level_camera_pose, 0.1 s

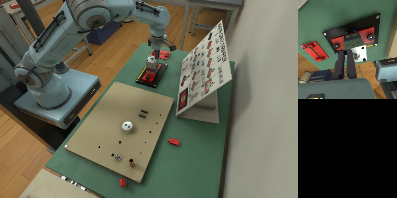R 33 509 712, 0 100 0, -45 0 -89, 7. Base. Camera 602, -1 77 64, 100 2 0
R508627428500600500455500411007 B500500500

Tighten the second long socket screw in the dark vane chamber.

R508627428500600500423500436000
